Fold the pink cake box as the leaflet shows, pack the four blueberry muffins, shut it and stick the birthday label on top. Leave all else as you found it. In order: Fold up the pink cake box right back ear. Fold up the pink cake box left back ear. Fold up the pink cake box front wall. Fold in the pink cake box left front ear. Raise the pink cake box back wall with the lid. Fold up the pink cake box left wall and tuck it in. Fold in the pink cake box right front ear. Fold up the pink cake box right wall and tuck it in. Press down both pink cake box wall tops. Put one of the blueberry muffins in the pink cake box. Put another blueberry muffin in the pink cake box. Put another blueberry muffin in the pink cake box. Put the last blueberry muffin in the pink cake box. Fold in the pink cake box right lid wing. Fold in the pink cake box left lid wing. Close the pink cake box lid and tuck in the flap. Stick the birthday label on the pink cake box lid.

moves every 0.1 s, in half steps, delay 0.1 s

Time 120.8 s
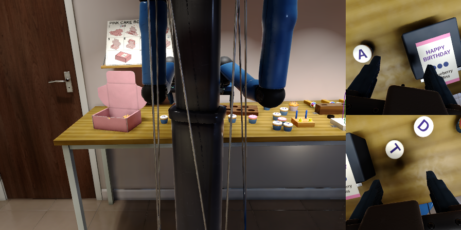C518 R571590561504595531599500487076e592553470 L516589581516595526585500448076e487551488

L500500500 B538437500
B537437500
B537438500
B537439499
B536440499
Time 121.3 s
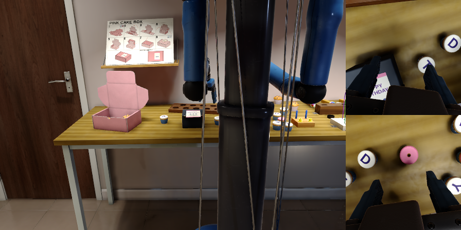C518 R610590569504595531599500487076e631553477 L555589588516595526585500447076e527551496

B535441500
B534443501
B532445500
B531448500
B529451500
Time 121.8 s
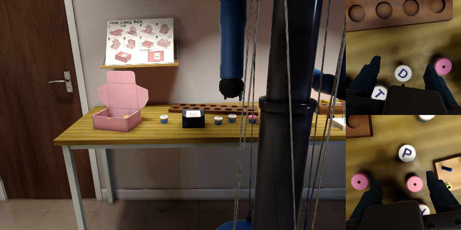C518 R645590575504595531599500487076e667553483 L590589594516595526585500447076e562551502

B528454500
B526457500
B524460500
B522463500
B520467500
